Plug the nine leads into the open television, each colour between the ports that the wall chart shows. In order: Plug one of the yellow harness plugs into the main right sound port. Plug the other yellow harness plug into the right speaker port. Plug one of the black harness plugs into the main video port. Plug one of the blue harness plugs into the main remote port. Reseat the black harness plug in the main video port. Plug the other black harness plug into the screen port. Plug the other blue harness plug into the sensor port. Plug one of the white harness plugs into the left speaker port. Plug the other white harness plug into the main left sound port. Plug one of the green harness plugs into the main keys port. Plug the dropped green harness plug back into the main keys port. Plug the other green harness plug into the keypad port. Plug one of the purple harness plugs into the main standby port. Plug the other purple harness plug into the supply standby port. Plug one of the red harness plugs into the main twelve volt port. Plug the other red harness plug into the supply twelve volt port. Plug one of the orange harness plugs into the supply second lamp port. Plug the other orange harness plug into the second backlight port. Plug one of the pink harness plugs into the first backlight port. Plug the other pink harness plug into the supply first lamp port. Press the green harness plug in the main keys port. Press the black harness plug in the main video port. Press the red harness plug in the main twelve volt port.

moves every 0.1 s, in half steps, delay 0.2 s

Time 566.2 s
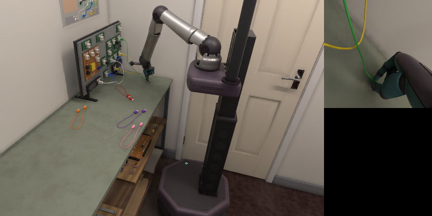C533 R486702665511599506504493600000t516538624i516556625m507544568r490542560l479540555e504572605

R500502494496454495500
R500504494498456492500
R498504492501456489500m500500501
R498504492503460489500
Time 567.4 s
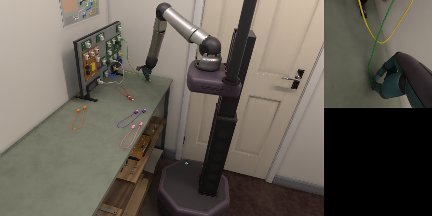C533 R485702664522596518446497584000t516538624i516557625m507544569r490542561l479540555e506570606

R501512498519492473500e439540428
R503512497519492473500e444546431
R503512497521492473500e452546437
R506512498521492473500e458548442
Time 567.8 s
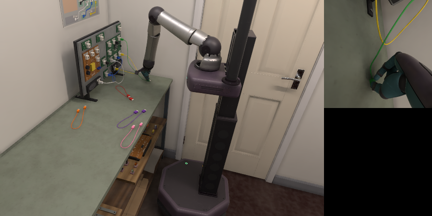C533 R485702664534589529442496581000t516537624i516556625m507544569r490542561l479540555e497575595

R506514500521494473500
R508514500521494473500
R509514502521498473500
R509516502521500473500
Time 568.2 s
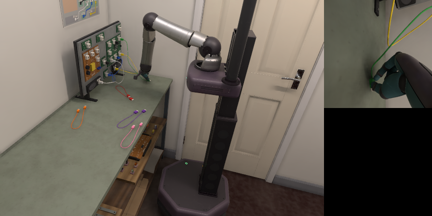C533 R485703664545580540438496578000t516537624i516555625m507544569r490542561l479540555e490582586

R509516503521502473500
R509516503521502473500
R512516505522502475500
R514516504518502478500
